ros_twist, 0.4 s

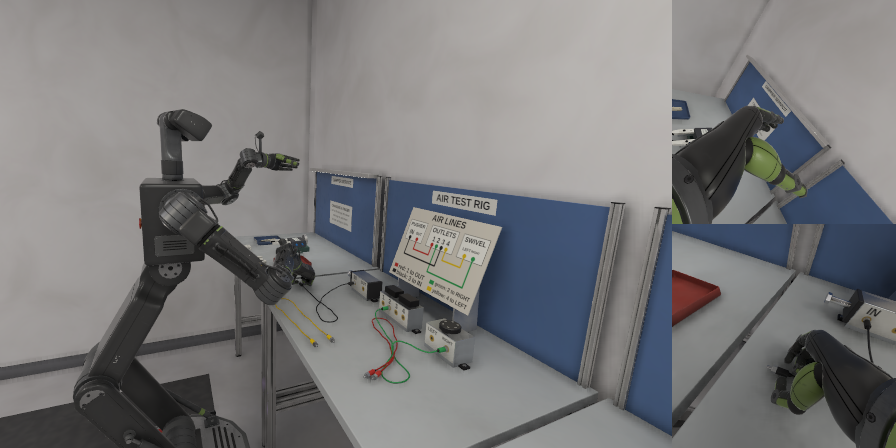R 497 76 8, -3 43 -90, 100 3 -2, 12, tips 18 28 106, 17 67 108, 7 43 74, -10 40 66, -21 39 59. L 533 254 514, 93 -33 -18, -35 -93 -9, 96, tips 15 12 123, 21 -106 124, 4 -106 125, -13 -107 122, -28 -104 102. Base. Camera 4 -1231 535, 44 88 -18, 90 -44 4

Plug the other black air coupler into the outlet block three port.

right_twist: {linear: {x: -0.001, y: 0.004, z: -0.029}, angular: {x: 0.00, y: 0.00, z: 0.00}}
right_gripper: {position: 0.012}
right_thumb: {thumb_x: 0.000, thumb_y: 0.000, thumb_z: 0.000}
right_index: {index_x: 0.000, index_y: 0.000, index_z: 0.000}
right_middle: {middle_x: 0.000, middle_y: 0.000, middle_z: 0.000}
right_ring: {ring_x: 0.000, ring_y: 0.000, ring_z: 0.000}
right_little: {little_x: 0.000, little_y: 0.000, little_z: 0.000}
left_twist: {linear: {x: 0.000, y: -0.001, z: 0.000}, angular: {x: 0.00, y: 0.00, z: 0.00}}
left_gripper: {position: 0.096}
left_thumb: {thumb_x: 0.000, thumb_y: 0.000, thumb_z: 0.000}
left_index: {index_x: 0.000, index_y: 0.000, index_z: 0.000}
left_middle: {middle_x: 0.000, middle_y: 0.000, middle_z: 0.000}
left_ring: {ring_x: 0.000, ring_y: 0.000, ring_z: 0.000}
left_little: {little_x: 0.000, little_y: 0.000, little_z: 0.000}
cmd_vel: {linear: {x: 0.000, y: 0.000}, angular: {z: 0.000}}
